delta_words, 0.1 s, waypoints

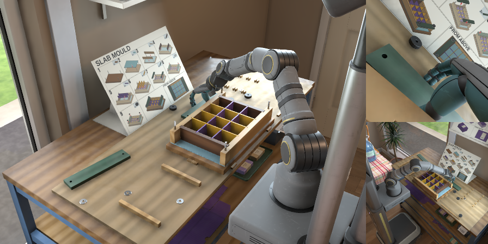R 64 854 1373, 0 100 0, -78 0 62, 56, tips 13 5 105, 18 74 105, 3 74 105. Base. Camera 879, 0 56 83, 100 1 0

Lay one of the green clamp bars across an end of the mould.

R right 0 close 11t500505500i500493500m500493500 B500501500
